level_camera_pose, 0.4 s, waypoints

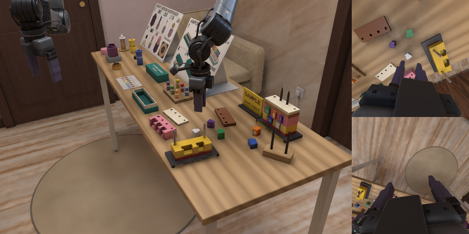R -438 371 923, 0 100 0, -85 0 53, 94. L 60 528 955, 0 100 0, -35 0 -94, 30. Base. Camera 1481, -2 51 86, 100 5 0
R390593481500600500415500553094 L515632489500600500465500406030 B500500500

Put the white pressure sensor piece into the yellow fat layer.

L517647493500600500530500405030
